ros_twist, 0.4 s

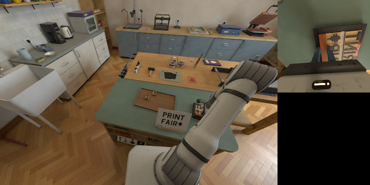R 456 -366 43, -1 -4 -100, 93 -36 1, 22. Base. Camera 4 155 769, 69 4 -73, 6 -100 0

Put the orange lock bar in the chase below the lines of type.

twist: {linear: {x: 0.000, y: 0.002, z: -0.008}, angular: {x: 0.08, y: -0.04, z: 0.00}}
gripper: {position: 0.013}
cmd_vel: {linear: {x: 0.000, y: 0.000}, angular: {z: 0.000}}
